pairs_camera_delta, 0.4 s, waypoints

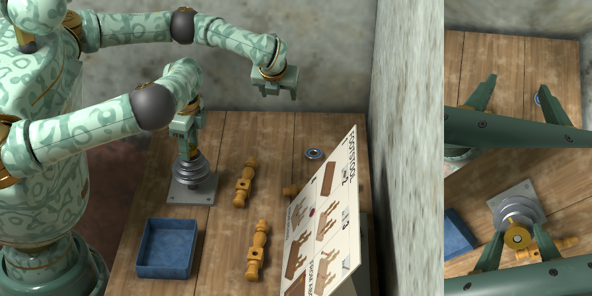R -79 2 1809, 4 79 61, 33 -59 74, 47. L 147 -140 1902, 17 39 91, 96 13 -24, 66. Base. Camera 1992, -5 -79 -61

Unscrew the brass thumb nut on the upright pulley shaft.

R: position x=+0 y=-1 z=+0 rotation rx=+2.4 ry=+38.4 rz=+30.1 | L: position x=+0 y=+0 z=+0 | base forward=+0 left=+0 turn_left=+0.0
